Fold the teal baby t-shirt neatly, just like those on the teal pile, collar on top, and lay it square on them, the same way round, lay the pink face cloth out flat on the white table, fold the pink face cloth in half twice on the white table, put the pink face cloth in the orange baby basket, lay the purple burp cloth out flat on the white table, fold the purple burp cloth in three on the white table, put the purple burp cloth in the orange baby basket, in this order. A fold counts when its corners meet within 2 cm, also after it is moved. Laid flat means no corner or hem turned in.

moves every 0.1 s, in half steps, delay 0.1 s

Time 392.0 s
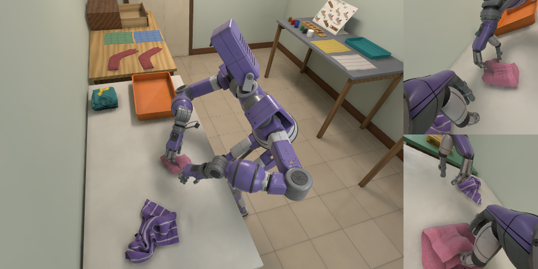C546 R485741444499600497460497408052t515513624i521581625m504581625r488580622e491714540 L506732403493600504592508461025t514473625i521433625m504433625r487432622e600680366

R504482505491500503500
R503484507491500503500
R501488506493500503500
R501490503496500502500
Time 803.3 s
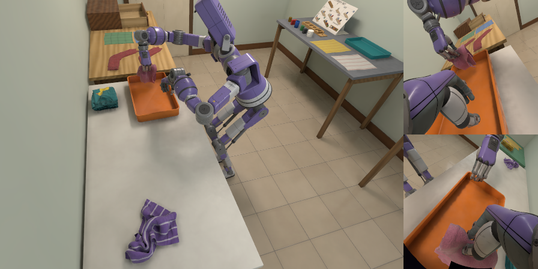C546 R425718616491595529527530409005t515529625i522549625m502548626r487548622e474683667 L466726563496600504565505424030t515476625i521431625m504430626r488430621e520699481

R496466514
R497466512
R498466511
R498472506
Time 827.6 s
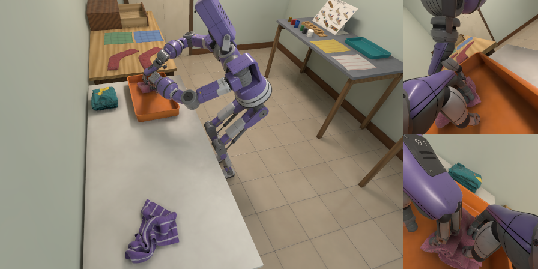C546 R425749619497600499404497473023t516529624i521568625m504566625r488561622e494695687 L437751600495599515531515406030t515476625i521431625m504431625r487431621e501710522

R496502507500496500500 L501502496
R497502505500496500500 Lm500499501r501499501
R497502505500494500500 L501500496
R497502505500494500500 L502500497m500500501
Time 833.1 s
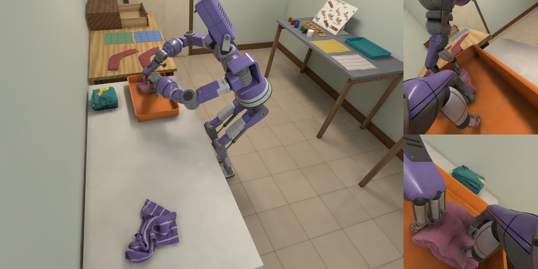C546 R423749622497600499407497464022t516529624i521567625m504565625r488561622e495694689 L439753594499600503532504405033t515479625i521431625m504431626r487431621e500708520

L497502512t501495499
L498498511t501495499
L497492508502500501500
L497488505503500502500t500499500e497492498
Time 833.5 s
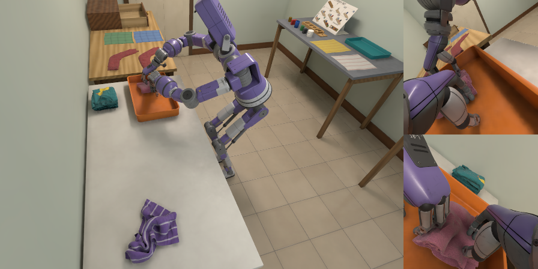C546 R423749622497600499407497464022t516529624i521567625m504565625r488561622e495694689 L439753596499600503532503405029t515475624i521431625m504431626r487431621e500707522

L497490505503500502500t500501500e498492496
L498492506503500502500
L497492508504500501500
L496492509506500502500
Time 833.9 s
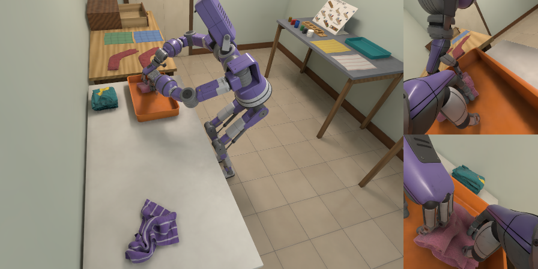C546 R423749622497600499407497464022t516529624i521567625m504565625r488561622e495694689 L438751597498600505531506405029t515475624i521431625m504431626r487431621e499706522

L496494509
L499496509503500502500
L497494508503500502500
L497496508504500501500
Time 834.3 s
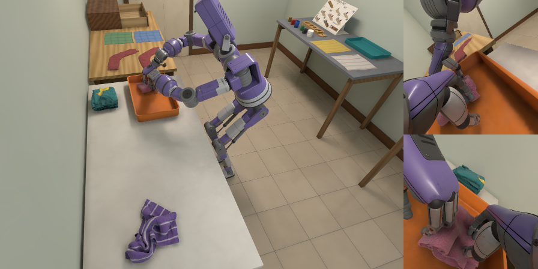C546 R423749622497600499407497464022t516529624i521567625m504565625r488561622e495694689 L438749599497600509531509406029t515475624i521431625m504431626r487431621e499706523

L496498509
L497500508502500501500
L498498506502500501500
hold
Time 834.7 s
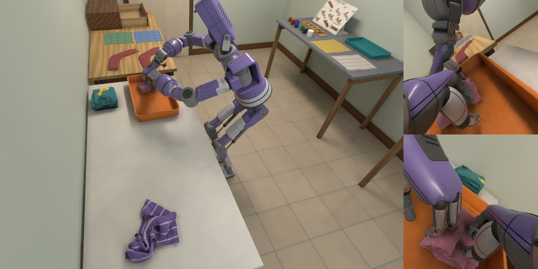C546 R423749622497600499407497464022t516529624i521567625m504565625r488561622e495694689 L437749601496599511531511406029t515475624i521431625m504431626r487431621e499707524

hold
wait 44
L502498497
L502496494502500501500
L503496488503500499500
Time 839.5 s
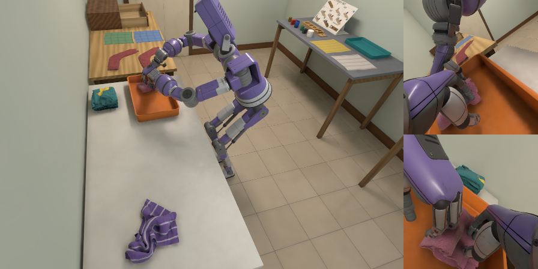C546 R423749622497600499407497464022t516529624i521567625m504565625r488561622e495694689 L437748601496599511531512406029t515475624i521431625m504431626r487431621e499707524

L505494484503500499500
L506492480503500499500
L508492481
L509492482502498501500
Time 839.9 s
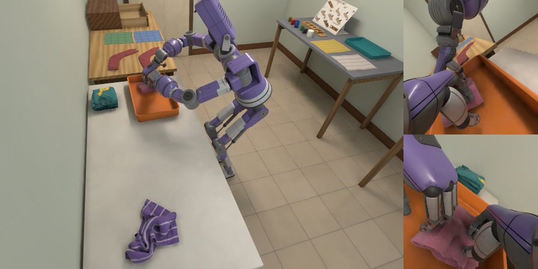C546 R423749622497600499407497464022t516529624i521567625m504565625r488561622e495694689 L438747598496599513531514406029t515475624i521431625m504431626r487431621e500707520

L512492482502496501500
L513494480502494501500
L516494482502492501500
L517494485501492498500
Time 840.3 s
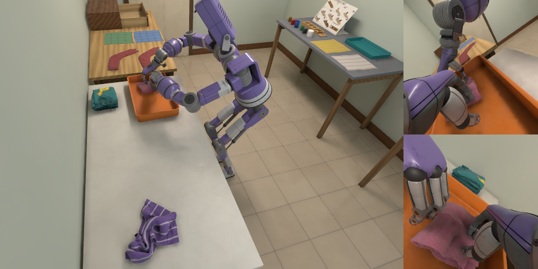C546 R423749622497600499407497464022t516529624i521567625m504565625r488561622e495694689 L441745594494599514534515407029t515475624i521431625m504431626r487431621e502708514

L520494484501490498500
L520496487500490500500
L518496490500490500500
L513498494500492500500
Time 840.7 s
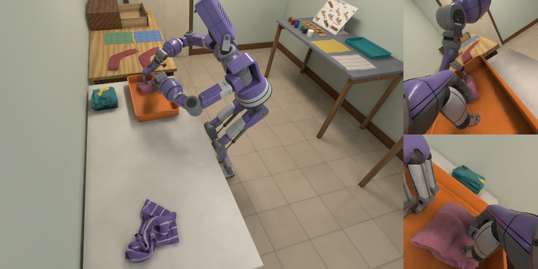C546 R423749622497600499407497464022t516529624i521567625m504565625r488561622e495694689 L445744591493599514541516410029t515475624i521431625m504431626r487431621e505710508

L510498495
L505500496500498500500e502496489
hold
hold
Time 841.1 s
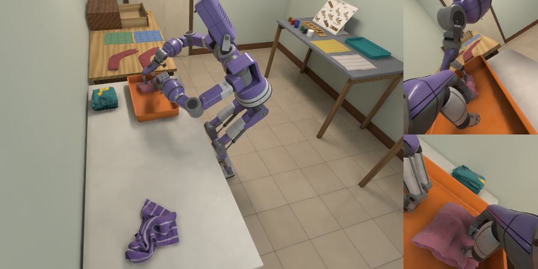C546 R423749622497600499407497464022t516529624i521567625m504565625r488561622e495694689 L447744590493599514544516411029t515475624i521431625m504431626r487431621e507710505

hold
R500496500t499499500i500501500m500501500r500501500
R500492500t499495500i500504500m500505500r500507500
R498486499t499491500i500507500m500509500r500513500
R498484499499498502500t500491500i500507500m500509500r500513500
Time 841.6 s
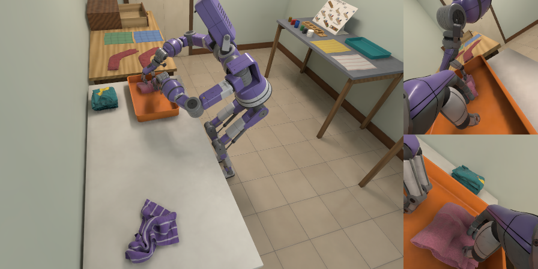C546 R423749622497600499407497464024t515528624i521568625m504566625r488563622e495694689 L447744590493599514544516411029t515475624i521431625m504431626r487431621e506710505

R500484500t500493500
R502486501499500502500t500497500
R506486499499504502500
R508488498498506503500
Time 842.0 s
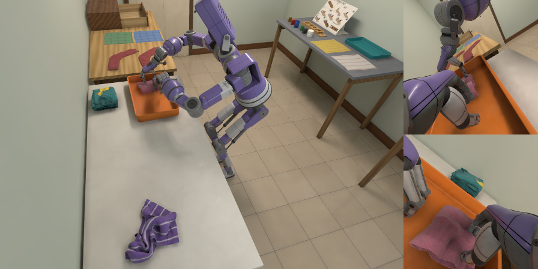C546 R422745622496600498407496463041t515519624i521575625m504575625r488576622e496692689 L447744590493599514544516411029t515475624i521431625m504431626r487431621e506710505

R509492497498508503500
R509496497499508504500
R508498498501506503500
R507498500499504502500
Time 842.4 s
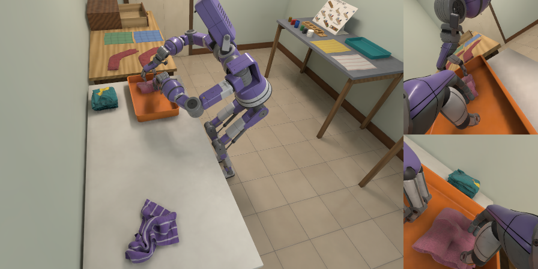C546 R424743622494600498405493468042t515518624i521575625m504575625r488576622e497692690 L447744590493599514544516411029t515475624i521431625m504431626r487431621e506710505

hold
hold
hold
R502502497499500502500
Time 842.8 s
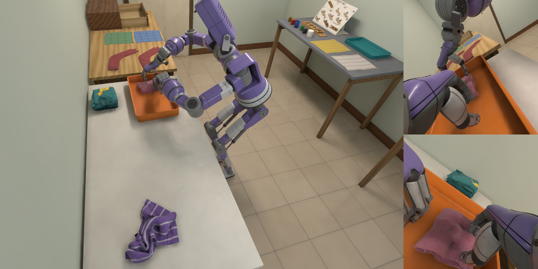C546 R425743622493600497405492470042t515518624i521575625m504575625r488576622e497692691 L447744590493599514544516411029t515475624i521431625m504431626r487431621e506710505

R504502493498498506500
R505500492498494511500
R507500490497492512500
R508502488496492514500
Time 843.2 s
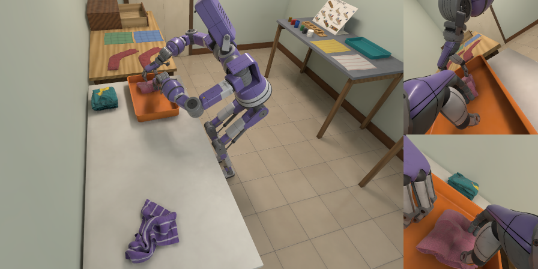C546 R426743620488599496406487467042t515518624i521575625m504575625r488576622e498692691 L447744590493599514544516411029t515475624i521431625m504431626r487431621e506710505

R508502488495494516500
R508502488495494511500
R505502492496496507500
R503504495498496503500
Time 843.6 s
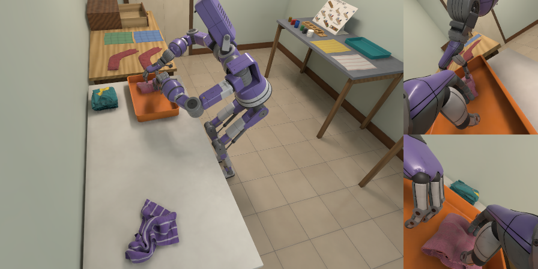C546 R427744618479597492409478464042t515518624i521575625m504575625r488576622e501692693 L447744590493599514544516411029t515475624i521431625m504431626r487431621e506710505

R500508500
R500512500
R500516500
R502516501
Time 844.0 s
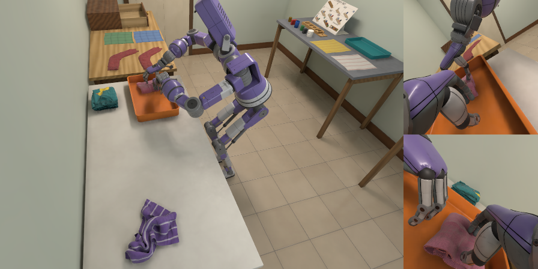C546 R427745617478597491410477463042t515518624i521575625m504575625r488576622e501692693 L447744590493599514544516411029t515475624i521431625m504431626r487431621e506710505

R502516501
R498512503
R496508507
R495504511
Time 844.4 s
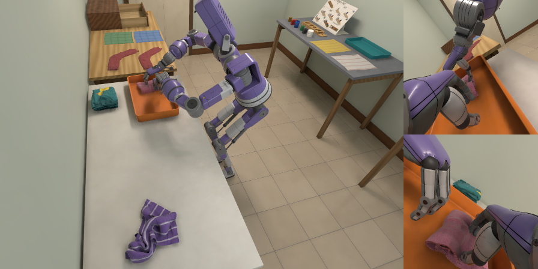C546 R427748618478597491410477463042t515518624i521575625m504575625r488576622e501693693 L447744590493599514544516411029t515475624i521431625m504431626r487431621e506710505

R493502515
R493502515
R493502515
R493502515
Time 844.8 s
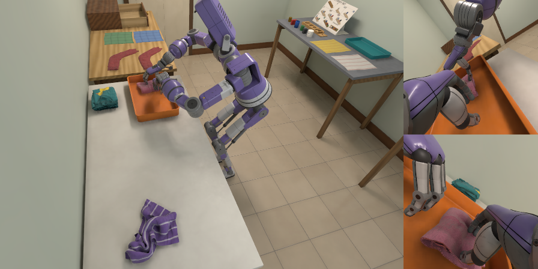C546 R426748620479597491410477463042t516518624i521575625m504575625r488576622e502692693 L447744590493599514544516411029t515475624i521431625m504431626r487431621e506710505

R491502513t498500500
R492502512
R493500510t497500500
R496500507
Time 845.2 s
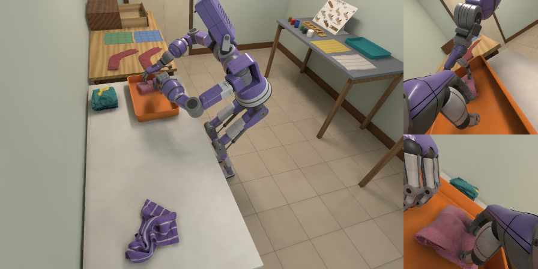C546 R425749623478597491410477463042t516518624i521575625m504575625r488576622e502691694 L447744590493599514544516411029t515475624i521431625m504431626r487431621e506710505

R497500505
hold
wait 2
R500498500t500505500i500495500m500495500r500495500
R500492500m500491500
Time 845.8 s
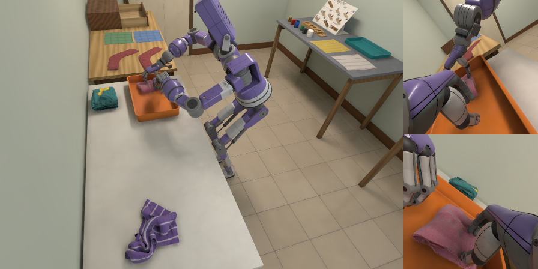C546 R424748624478597491410477463042t515518624i521575625m504575625r488576622e503691694 L447744590493599514544516411029t515475624i521431625m504431626r487431621e506710505

R497484501499500502500i500495500m500496500r500495500
R498480499t500504500i500495500m500495500r500495500
R500478500499498502500t500504500i500495500r500495500
R502478501499496502500t500504500
